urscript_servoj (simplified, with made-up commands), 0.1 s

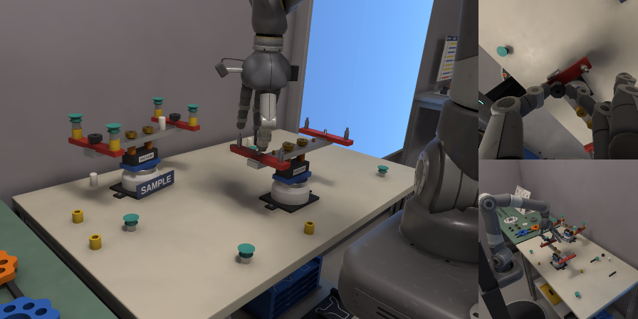R joints 59 -6 59 120 -15 75 15, 449 17 187, 0 0 -100, 77 -63 0, 22, tips 0 -25 175, 30 106 172, 0 21 178, -30 99 175. Torso joints 679. Base. Camera -74 634 428, 64 -68 -34, -71 -70 6
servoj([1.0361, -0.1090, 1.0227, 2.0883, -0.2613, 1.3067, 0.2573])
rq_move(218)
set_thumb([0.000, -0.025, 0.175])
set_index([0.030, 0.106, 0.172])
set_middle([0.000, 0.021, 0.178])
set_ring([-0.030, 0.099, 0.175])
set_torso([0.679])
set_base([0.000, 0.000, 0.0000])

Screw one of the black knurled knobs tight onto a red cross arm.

servoj([1.0346, -0.1009, 1.0267, 2.0976, -0.2618, 1.2883, 0.2704])
rq_move(243)
set_thumb([0.000, -0.013, 0.172])
set_index([0.030, 0.107, 0.171])
set_middle([0.000, 0.003, 0.171])
